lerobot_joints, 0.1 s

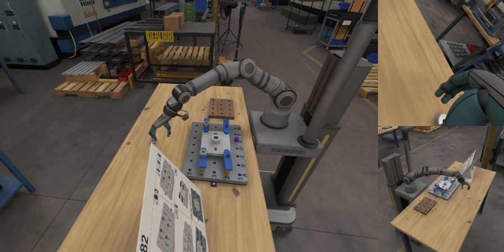R joints -5 51 35 61 -36 39 14, 625 265 79, -1 0 -100, 90 45 -1, 47, tips 12 9 104, 20 69 105, 5 69 105. Torso joints 506. Base. Camera 417 882 633, 10 -78 -61, -99 -12 -1
{"j1.pos": -4.8, "j2.pos": 51.3, "j3.pos": 34.7, "j4.pos": 61.0, "j5.pos": -35.6, "j6.pos": 39.0, "j7.pos": 14.1, "grip.pos": 58, "thumb_x.pos": 12.5, "thumb_y.pos": 9.5, "thumb_z.pos": 104.2, "index_x.pos": 20.0, "index_y.pos": 68.8, "index_z.pos": 105.2, "middle_x.pos": 5.0, "middle_y.pos": 68.7, "middle_z.pos": 104.9, "t1.pos": 506.2, "forward.pos": 0.0, "left.pos": 0.0, "turn_left.pos": 0.0}

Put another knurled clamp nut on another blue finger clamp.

{"j1.pos": -5.6, "j2.pos": 65.8, "j3.pos": 37.6, "j4.pos": 40.2, "j5.pos": -34.1, "j6.pos": 43.9, "j7.pos": 0.1, "grip.pos": 58, "thumb_x.pos": 12.3, "thumb_y.pos": 9.6, "thumb_z.pos": 104.2, "index_x.pos": 20.6, "index_y.pos": 69.0, "index_z.pos": 105.3, "middle_x.pos": 4.9, "middle_y.pos": 68.5, "middle_z.pos": 104.9, "t1.pos": 506.2, "forward.pos": 0.0, "left.pos": 0.1, "turn_left.pos": 0.0}
